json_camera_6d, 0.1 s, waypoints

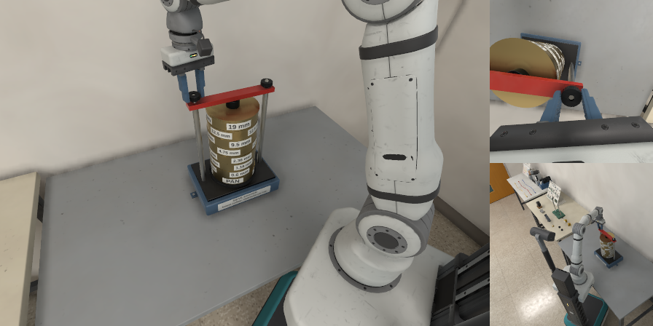R -131 -175 648, -3 71 70, -77 43 -47, 33. Base. Camera 1489, 3 -71 -70
{"arm": {"position": [-0.131, -0.175, 0.648], "rotation": [0.635, 0.554, -0.537, -0.772, 0.432, -0.467], "gripper": 0.033}, "base": [0.000, 0.000, 0.000]}

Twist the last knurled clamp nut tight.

{"arm": {"position": [-0.132, -0.175, 0.648], "rotation": [0.608, 0.569, -0.554, -0.793, 0.412, -0.448], "gripper": 0.018}, "base": [-0.001, 0.000, 0.000]}
